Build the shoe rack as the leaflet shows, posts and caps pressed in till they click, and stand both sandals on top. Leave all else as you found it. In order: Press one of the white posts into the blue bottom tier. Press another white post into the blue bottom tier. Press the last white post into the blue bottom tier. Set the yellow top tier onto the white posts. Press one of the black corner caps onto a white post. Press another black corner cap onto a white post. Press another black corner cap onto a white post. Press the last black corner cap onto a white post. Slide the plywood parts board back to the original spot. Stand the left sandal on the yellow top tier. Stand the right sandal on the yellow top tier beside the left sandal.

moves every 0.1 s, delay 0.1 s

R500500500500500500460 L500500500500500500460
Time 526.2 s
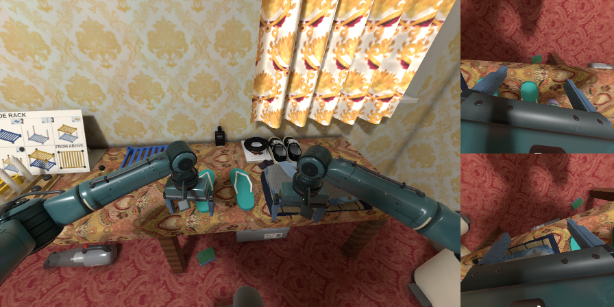C537 R550624330501600500400501508110e605575281 L472624336500600500400500508110e409579296

R496499500501499500460 L497498501501501500460
R490497501502497501460 L492495502503501499460
R479494502504494502460 L483490506507502498460
R467491503507491504460 L473485509510504497460
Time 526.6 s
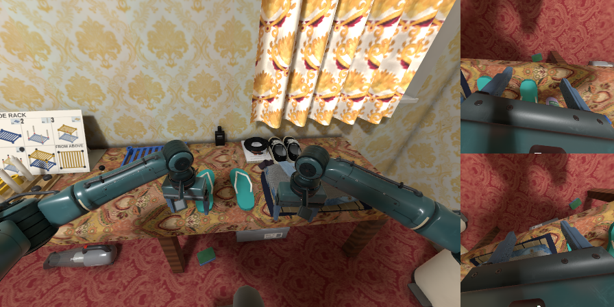C537 R545623330499600503400499504078e603576282 L468622337501600505401501510083e405577294

R457488503509487505468 L464479512513506497463
R451486504510486505500 L459476513515507496500
R448485504511485505500 L457474514517507496500
R447485504511485505500 L456474514517507496500
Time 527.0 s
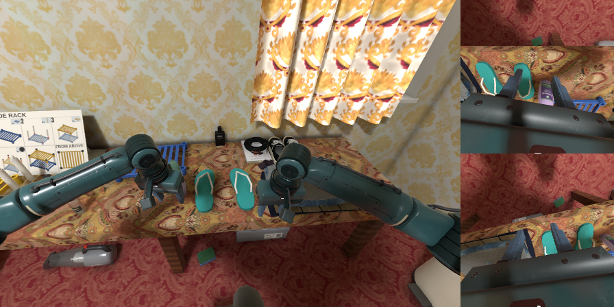C537 R526617332491598516402493484046e595577288 L452613342508596526402503520047e389571283

R448485504511485506500 L456473514517507496500
R447485504511485506500e475497514 L456473513516507496500
R447485503511485506500 L456472513517507496500
R447484503511485505500 L457472513517507495500
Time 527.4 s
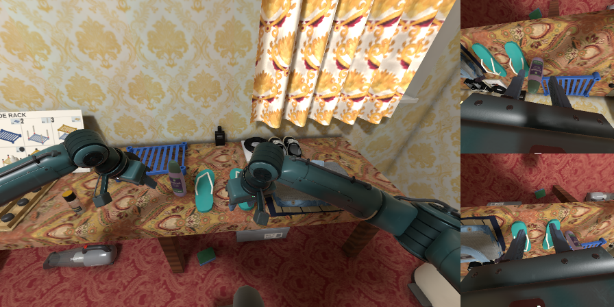C537 R503611334478594528408490461046e584576294 L434601348517587547405502531046e375560267

R448484503511484505500 L459474512516506496500
R448485503511484506500 L462476511514506496500
R447485503511485506500 L470481509511505497500
R447484503511485506500 L479486506508503498500
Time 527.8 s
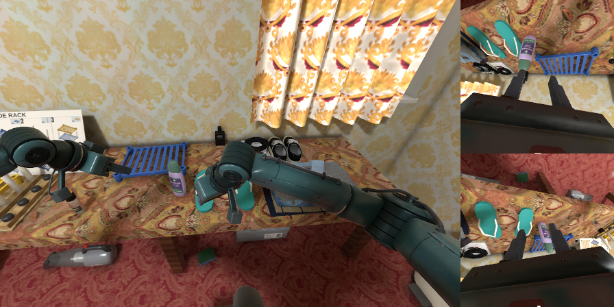C537 R481605335464586535420491440046e571575298 L419591352527575561408501539046e369549253

R447484502510485506500 L489493503505501499500
R448484502510485506500e470491506
R450485502510486505500
R454486502510487505500
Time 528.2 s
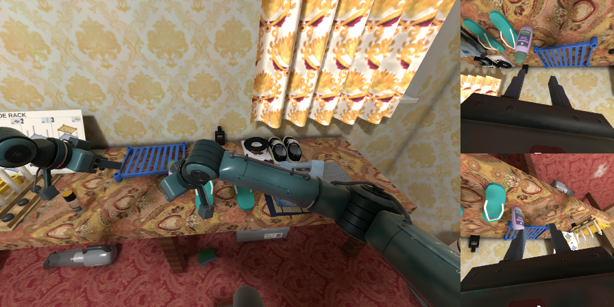C537 R460598336450578538436496424046e558572300 L416590353528572564408500540046e368547251

R463488501508489505500
R475492501506493503500
R487496501503496502500
hold
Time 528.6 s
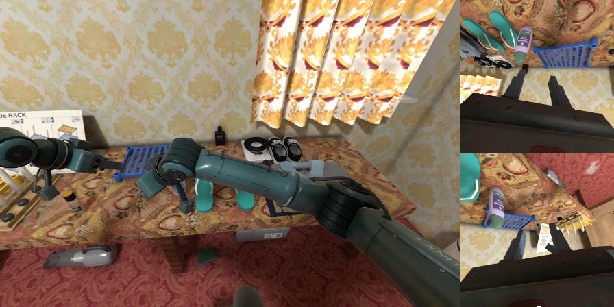C537 R448595336442572538445500416046e551570300 L416590353528572564408500540046e368547251

hold
hold
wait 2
R500500500 B501502501
B502504502
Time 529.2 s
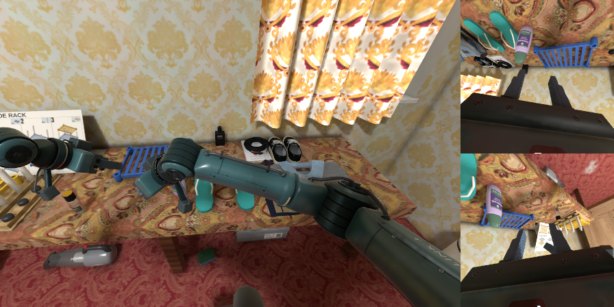C537 R448595337442572538446500416046e551571300 L416590353528572564408500540046e368547251

B504508504
B506511506
B508514507
B509516508
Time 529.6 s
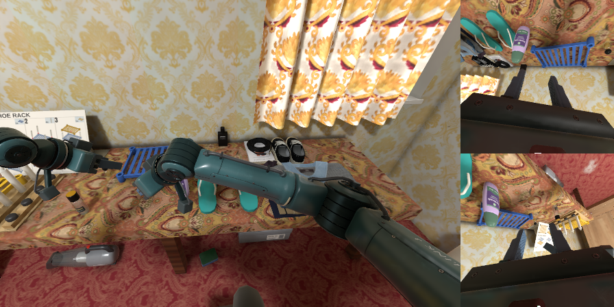C537 R448595337442572538445500416046e550571301 L416590353528572564408500540046e367547251

B510519510
B511522512
B513525513
B514528514
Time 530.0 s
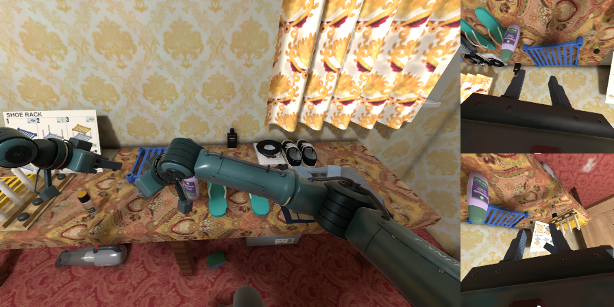C537 R448595337442572538445500416046e549571301 L416590353528572564408500540046e367547251

B515530515
B516532516
B518533517
B519535518
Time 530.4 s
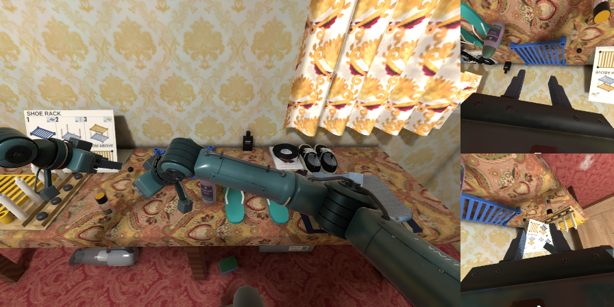C537 R448595337442572538445500416046e549571302 L416590353528572564408500540046e366547251

B519537519
B519539519
B520539520
B521540521
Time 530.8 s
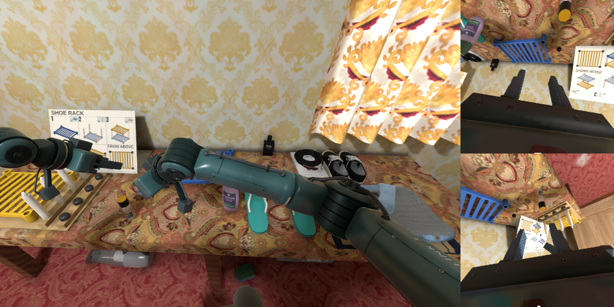C537 R448595337442572538445500416046e548571302 L416590353528572564408500540046e366547251

B521541521
B521541521
B521541521
B521542521
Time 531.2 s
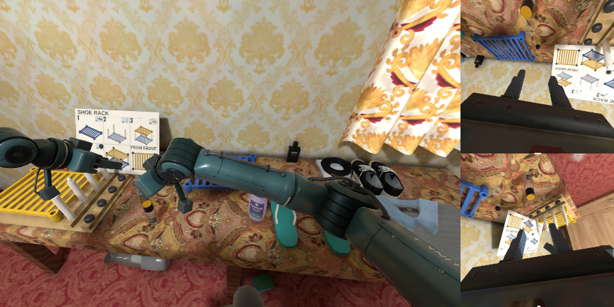C537 R448595337442572538445500416046e548571302 L416590353528572564408500540046e366547251

B521542521
B521541521
B521540521
B520539520
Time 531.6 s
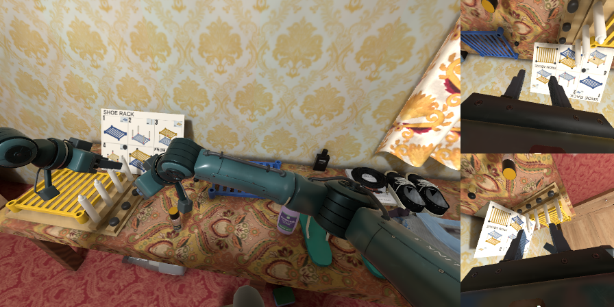C537 R448595337442572538445500416046e548571302 L416590353528572564408500540046e366547251

B520538519
B519536518
B518535518
B517533517
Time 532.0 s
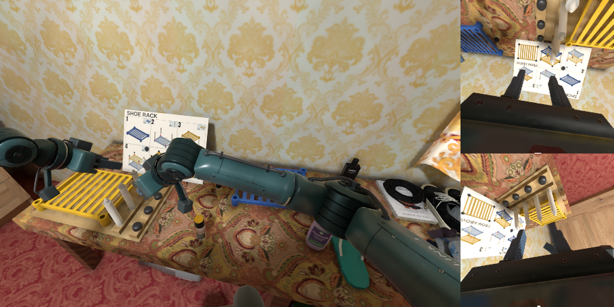C537 R448595337442572538445500416046e549571302 L416590353528572564408500540046e366547251

B516531516
B515528515
B513526513
B512524512
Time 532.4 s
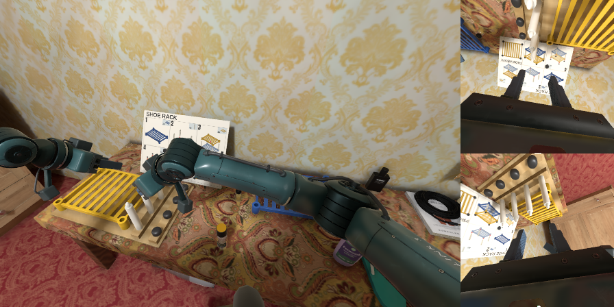C537 R448595337442572538445500416046e549571301 L416590353528572564408500540046e367547251

B511521511
B510518510
B508515508
B507513506
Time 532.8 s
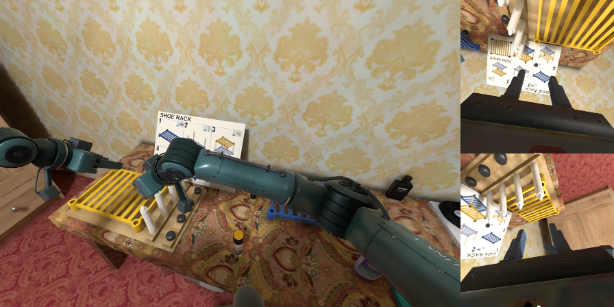C537 R448595337442572538445500416046e550571301 L416590353528572564408500540046e367547251

B505510505
B503506503
B502503502
hold
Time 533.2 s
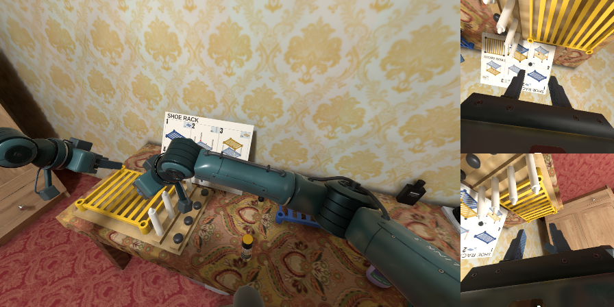C537 R448595337442572538445500416046e551571300 L416590353528572564408500540046e368547251

hold
hold
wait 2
R500501500 L500501500
R500505500e500505500 L500505500e500505500
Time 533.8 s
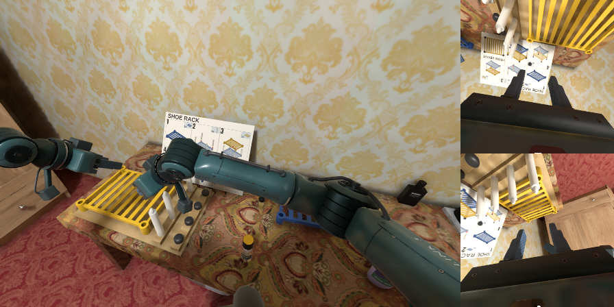C537 R448595337442572538445500416046e551571300 L416590353528572564408500540046e368547251

R500514500e500514500 L500514500e500514500
R500522500e500521500 L500522500e500521500
R500526500e500524499 L500526500e500523500
R500525500e500523499 L500525500e500521500
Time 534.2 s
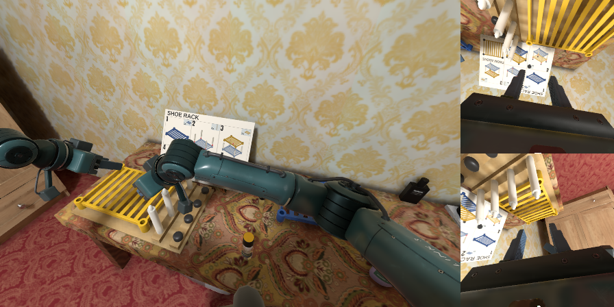C537 R448595336442572538445500416046e551572300 L416590353528572564408500540046e368548251

R500522500e500521500 L500522500e500520500
R500520500e500521500 L500520500e500521500
R500517500e500519501 L500517500e500521500
R500510500e500513501 L500510500e500515500
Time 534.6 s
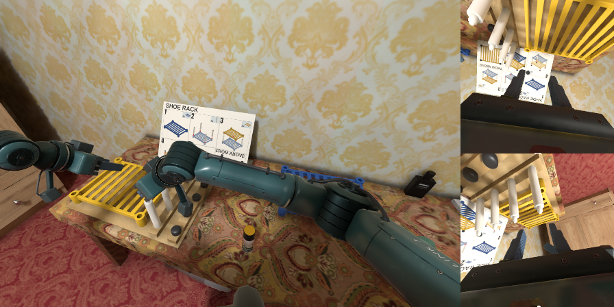C537 R448596337442572538445500416046e551572300 L416591353528572564408500540046e368548251

L500502500
hold
hold
hold
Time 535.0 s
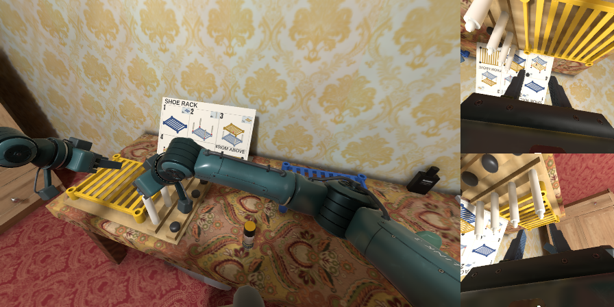C537 R448595337442572538445500416046e551571300 L416590353528572564408500540046e368547251

R500496499500501500500
R500492498499503499500
R500493496499505498500
R499501494498508497500
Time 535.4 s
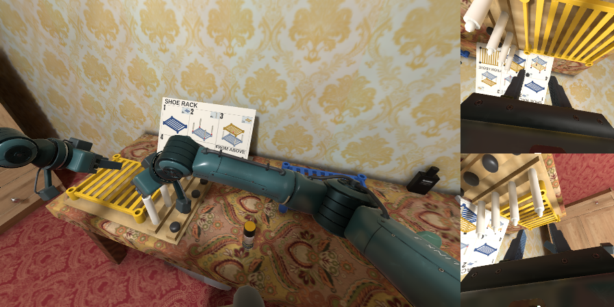C537 R448592336444573540442500418046e550569301 L416590353528572564408500540046e368547251

R499514492497509497500
R499524492498508497500
R500524494499506498500
R499515496499504499500
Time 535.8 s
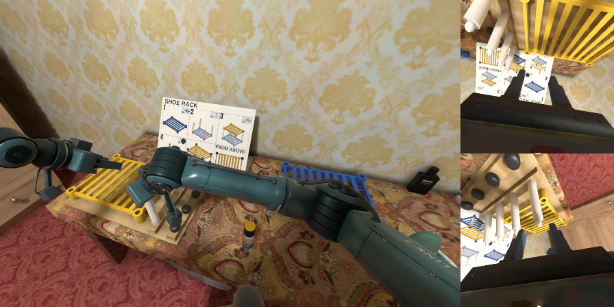C537 R447600333452576543433500425046e546572299 L416590353528572564408500540046e368547251

R500507498
hold
hold
hold
R498504502
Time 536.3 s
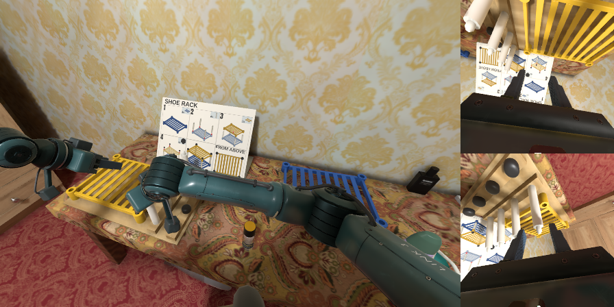C537 R447602332453577544432500427046e546573298 L416590353528572564408500540046e368547251

R496510504
R493519506
R491524508
R490525509
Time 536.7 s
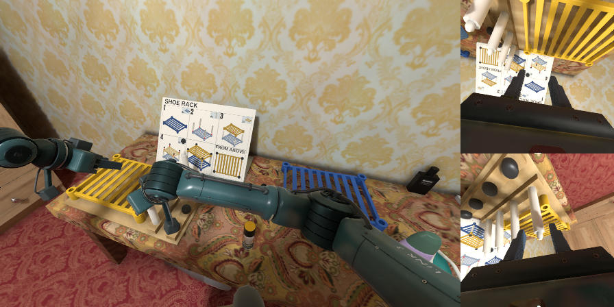C537 R445609335453577543432500426046e543576297 L416590353528572564408500540046e368547251

R490523509
R491521508
R492518507
R493514506
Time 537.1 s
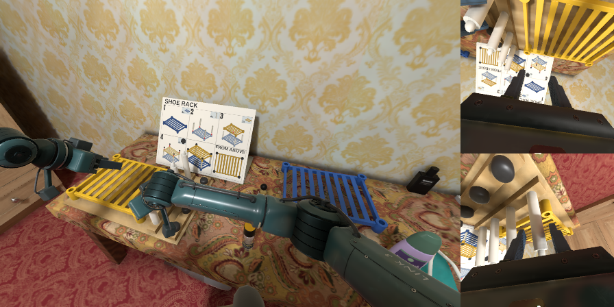C537 R441617338453577543432500426046e539578295 L416590353528572564408500540046e368547251

R495511504
R498506503
hold
hold
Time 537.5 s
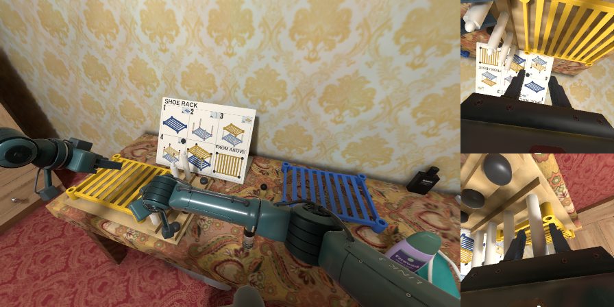C537 R440620340453577544432500426046e537579294 L416590353528572564408500540046e368547251

R499499500500500500460
R500499500500500500460
R500500500500500500460
R500500500500500500463
hold
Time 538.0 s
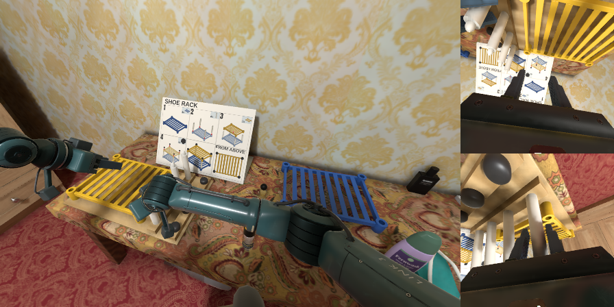C537 R440620340453577544432500426024e537579294 L416590353528572564408500540046e368547251

hold
hold
hold
R500494500e501494504
R501486500 L501500500
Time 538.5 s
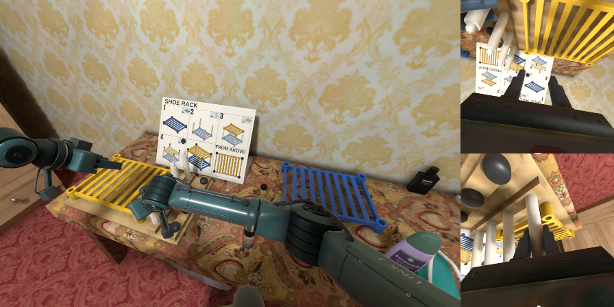C537 R439619340453577543432500426022e537578294 L416590353528572564408500540046e368547251

R505473499 L505500499
R513466498500502500500 L512500497
R529469496500505500500 L524500494
R545480495500509500500 L535502492
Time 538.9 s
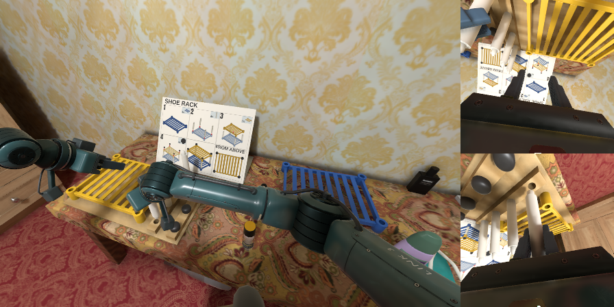C537 R445607339454576545430500429022e543574298 L421590352528572564408500540046e369548252

R554487495500510500500 L542509490
R556490496499510500500e546502502 L545517489
R558492500499511499500e546500500 L541522489
R558495505499511499500e544500497 L534523491
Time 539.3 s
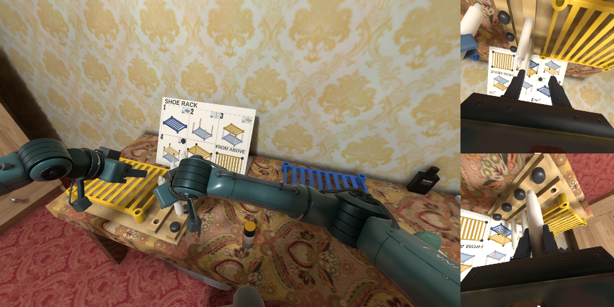C537 R468602337461576551420500440022e562576299 L439596348528572564408500540046e371556259

R557498509500511499500e544502494 L524518493
R557500511500510500500e543501491 L515511496
R557501513500510500500e544501488 L507505498
R557501514499511500500e541499487
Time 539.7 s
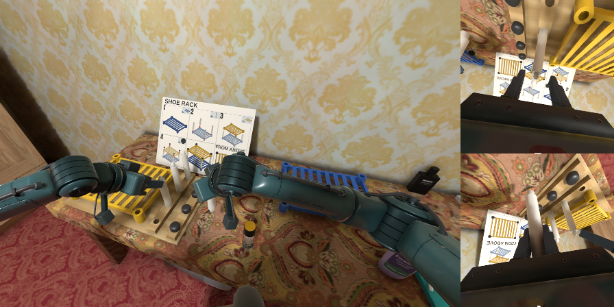C537 R492601341469576557412500452022e580576295 L446601346528572564408500540046e373562262

R556501514499511500500
R556501513500510499500
R556500513500510499500
R557500514500510500500
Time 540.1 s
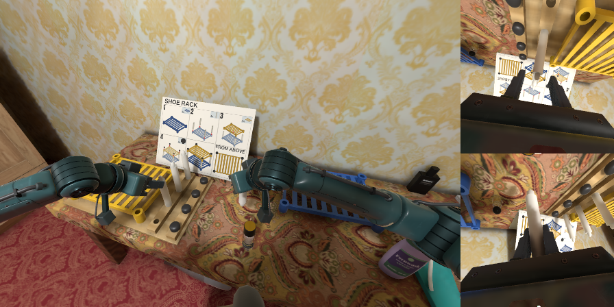C537 R516601346478577560406500466022e596575288 L446601346528572564408500540046e373562262

R556500514500510500500e533492480
R556500513500510500500e531491479
R556500513500511500500e528491479
R557501513500511500500e526492479 L500501500
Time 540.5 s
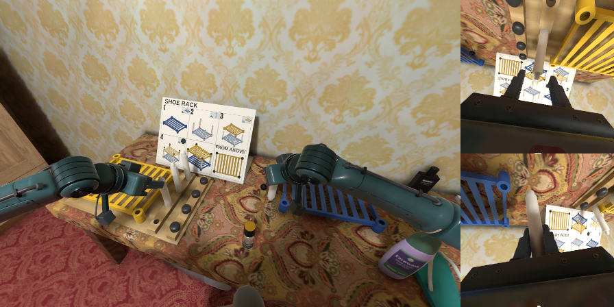C537 R539602352487577563402500480022e609572279 L446601346528572564408500540046e373562262

R556500513500510499500e523491480
R556499513500510499500e521491480
R556500513500510500500e518491481
R556501513500510500500
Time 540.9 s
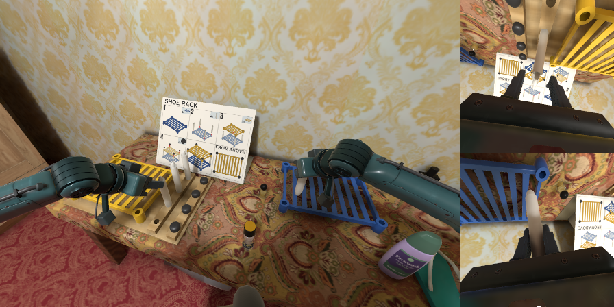C537 R563601357496577564400500494022e618568271 L446601346528572564408500540046e373562262

R556500513500511500500
R557500513500511500500
R556500513501510500500
R556500513500510500500
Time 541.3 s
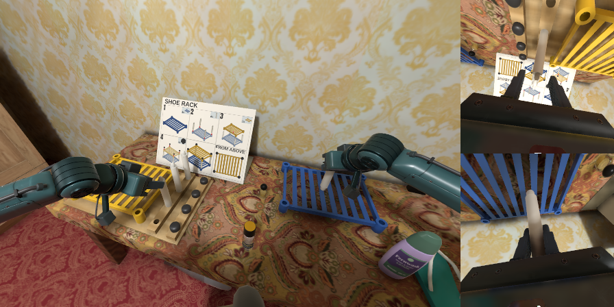C537 R587602363506577564400500509022e623566265 L446601346528572564408500540046e373562262

R555500514500510500500
R555500516500510500500e503493499
R555500519501511499500
R553499522501511499500
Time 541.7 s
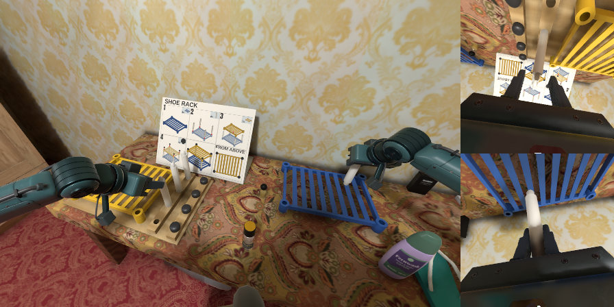C537 R610601369515577562403500524022e624563264 L446601346528572564408500540046e373562262

R550500524500510500500
R549499526500510500500
R546500525500509500500
R540500523500508499500
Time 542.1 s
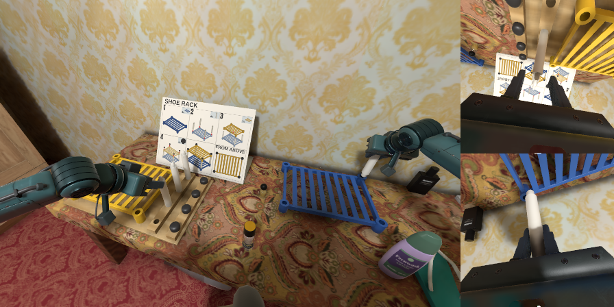C537 R631601379524577559407499538022e619563272 L446601346528572564408500540046e373562262

R529500517500506499500
R517500511500504499500
R507499505
R502499502
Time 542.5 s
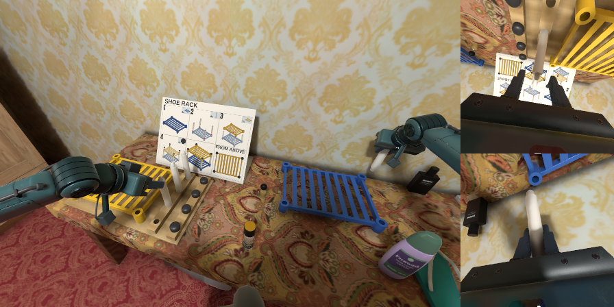C537 R640601384528577558410500543022e615562279 L446601346528572564408500540046e373562262

hold
hold
L501504502
L502509505499501500500
L504518510
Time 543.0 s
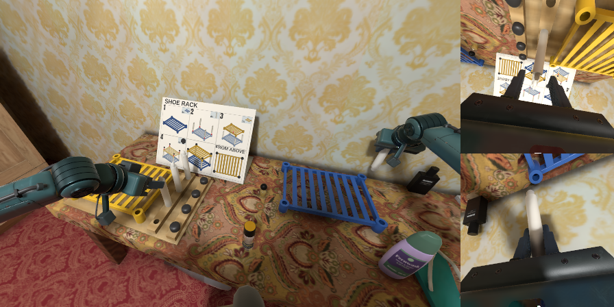C537 R640601385528577558410501543022e614562279 L446602346528572564408500540046e374563263

L505524514
L505526514
L505522513
L505520512
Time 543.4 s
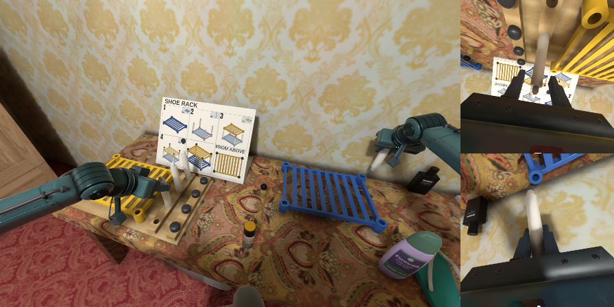C537 R640601385528577558410501543022e614562279 L448611352528572563409500541046e378570267

L505518511
L504514509
L503510506
L501505503
